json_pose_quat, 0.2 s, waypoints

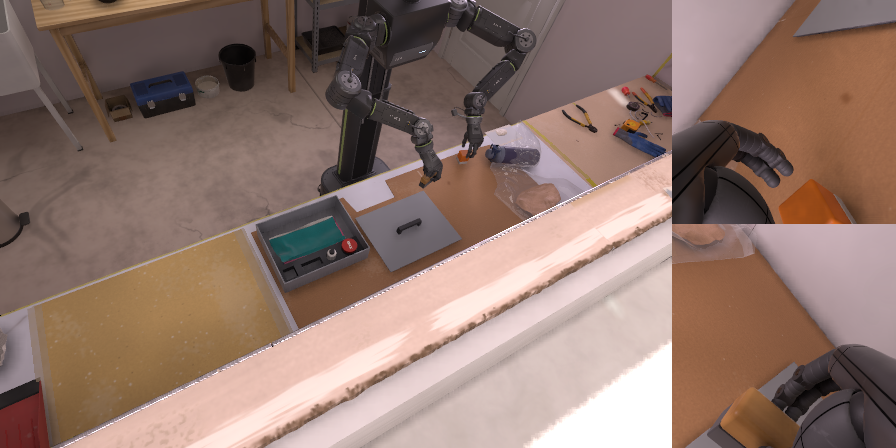R 547 -171 142, 1 0 -100, 97 25 1, 21, tips 13 22 104, 20 56 105, 6 56 105, -8 35 47, -19 35 42. L 465 116 67, 5 -2 -100, -93 37 -5, 52, tips 13 -8 104, 20 -72 105, 5 -72 105, -8 -34 55, -18 -33 50. Base. Camera 1181 -1039 1248, -45 33 -83, 50 86 7
{"right": {"position": [0.547, -0.171, 0.142], "rotation": [0.002, 0.612, 0.791, 0.002], "gripper": 0.021, "thumb": [0.013, 0.022, 0.104], "index": [0.020, 0.056, 0.105], "middle": [0.006, 0.056, 0.105], "ring": [-0.008, 0.035, 0.047], "little": [-0.019, 0.035, 0.042]}, "left": {"position": [0.465, 0.116, 0.067], "rotation": [0.014, -0.560, 0.828, -0.021], "gripper": 0.052, "thumb": [0.013, -0.008, 0.104], "index": [0.020, -0.072, 0.105], "middle": [0.005, -0.072, 0.105], "ring": [-0.008, -0.034, 0.055], "little": [-0.018, -0.033, 0.050]}, "base": [0.000, 0.000, 0.000]}

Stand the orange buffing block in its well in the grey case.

{"right": {"gripper": 0.006, "thumb": [0.014, 0.038, 0.099], "index": [0.019, 0.048, 0.103], "middle": [0.005, 0.048, 0.102], "ring": [-0.008, 0.034, 0.048], "little": [-0.018, 0.035, 0.042]}, "left": {"position": [0.465, 0.116, 0.053], "rotation": [0.014, -0.561, 0.827, -0.021], "gripper": 0.046, "thumb": [0.013, -0.010, 0.104], "index": [0.020, -0.071, 0.105], "middle": [0.005, -0.071, 0.105], "ring": [-0.008, -0.033, 0.055], "little": [-0.017, -0.033, 0.050]}}
